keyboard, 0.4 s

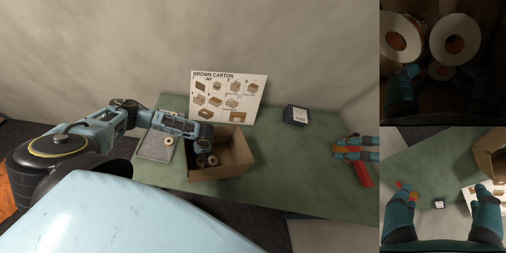R 437 302 110, 7 96 27, -88 -6 47, 112, tips 18 -66 131, 19 67 131, -19 66 131, -19 -66 131. L 57 648 289, -2 99 10, -99 0 -13, 44, tips 19 29 130, 19 -31 131, -19 -28 130, -19 25 130. Base. Head 29 54. Camera 679, 0 82 58, 100 0 0

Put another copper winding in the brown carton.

L> r94 q1 z19 thumb -1 2 0 middle 0 -3 1 ring 0 2 0
